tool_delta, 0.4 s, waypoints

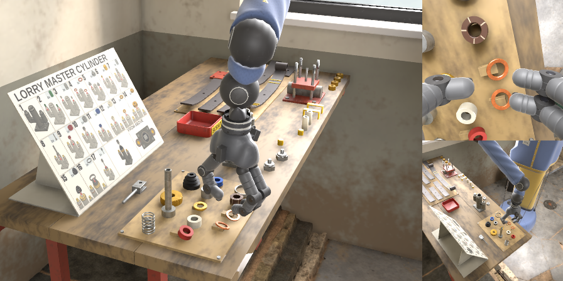R 51 591 974, -4 100 4, 75 5 -66, 40, tips 0 -32 159, 15 31 160, -15 31 160. Base. Camera 629, 1 41 91, 100 -2 0

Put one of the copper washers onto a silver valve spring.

R508509527517497495495t500503499i500498500m500499500 B500500500
